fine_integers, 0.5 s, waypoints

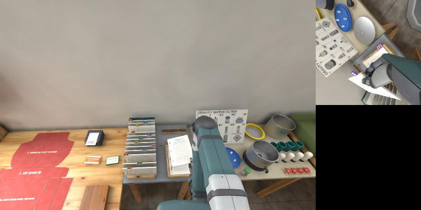R 422 36 184, 96 21 16, 19 -10 -98, 1, tips 14 38 124, 21 53 125, 4 55 125. Base. Camera 21 185 1028, 71 11 -70, 15 -99 0
42206,3605,18438,-12477,8718,-12174,138,1423,3770,12440,2134,5310,12528,404,5507,12531,0,0,0

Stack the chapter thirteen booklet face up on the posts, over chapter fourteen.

42760,3311,17933,-12999,9266,-11912,0,1705,4966,12046,2094,4692,12267,432,5077,12315,0,0,4
